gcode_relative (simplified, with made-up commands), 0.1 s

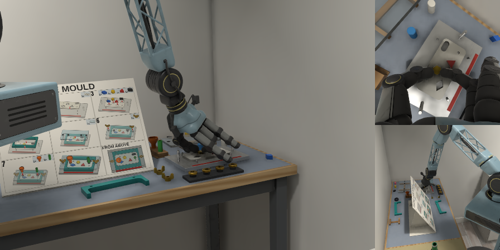R 800 -131 829, 47 -19 -86, -22 -97 9, 12, tips 0 -20 157, 30 112 167, 0 15 160, -30 112 167. Camera -428 -617 1198, 90 39 -21, 39 -92 -5

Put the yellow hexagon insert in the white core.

G91 G1 X0.0 Y0.0 Z0.0 A0.0 B0.0 C0.0 S0.0
